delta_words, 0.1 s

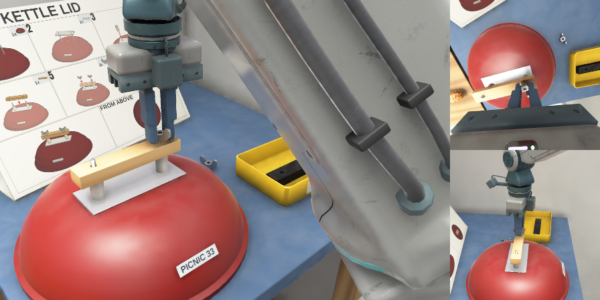R -83 257 502, 0 100 -1, 85 1 53, 14. Base. Camera 408, 1 49 87, 100 -2 0

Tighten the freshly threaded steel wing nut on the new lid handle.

R right 1 away 1 ccw 12 open 32 B500500500
